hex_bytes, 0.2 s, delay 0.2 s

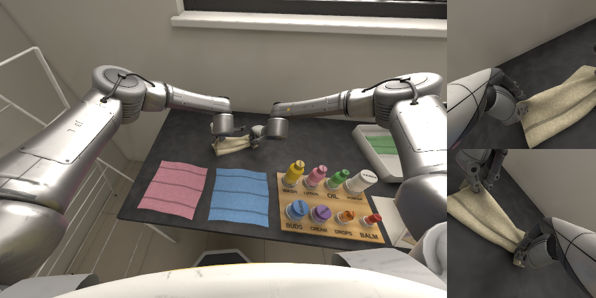R 157 663 543, 0 100 0, -33 0 94, 0, tips 19 53 131, 24 60 136, 6 62 136, -11 55 132. L -16 632 548, 0 100 0, 29 0 -96, 0, tips 18 -48 131, 24 -65 136, 6 -63 135, -11 -58 131. Base. Head -4 52. Camera 693, 0 79 61, 100 0 0

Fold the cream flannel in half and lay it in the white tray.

800800800800800800FFF8008008008008008008008008008008008007F48227D77F67FE7EBFFF800800800800800800800800800800800800800800800800800
